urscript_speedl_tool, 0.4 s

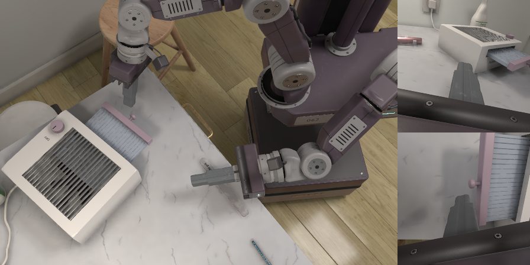R -171 898 488, -17 95 -27, -40 -31 -86, 0. L -7 904 287, -98 14 -13, -13 1 99, 0. Camera 1733, 0 91 41, 100 0 0

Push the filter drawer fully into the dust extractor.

speedl(in_tool([-0.010, 0.028, 0.045, 0.00, -0.02, 0.01]), a=5) # right
rq_move(255) # right
speedl(in_tool([0.000, -0.002, 0.003, -0.01, 0.00, 0.00]), a=5) # left
rq_move(255) # left
